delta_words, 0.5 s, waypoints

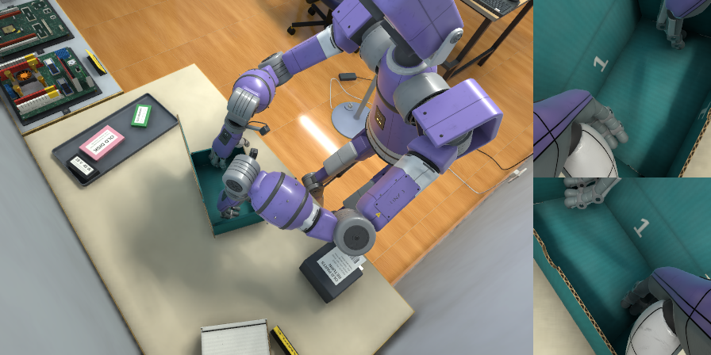R -6 921 594, 24 93 29, -71 37 -60, 87, tips 16 -4 124, 21 98 126, 5 97 125, -8 103 120. L 34 902 401, 54 84 -7, 83 -54 -10, 67, tips 17 4 124, 21 -77 125, 4 -79 125, -13 -75 122. Base. Camera 960, 9 87 49, 99 -10 0

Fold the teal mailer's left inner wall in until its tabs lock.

R left 2 down 1 close 1t498501500i500500500m499500500r493491502 L left 1 down 1 close 21t498477500i500500500m500500500r500501500 B500500500
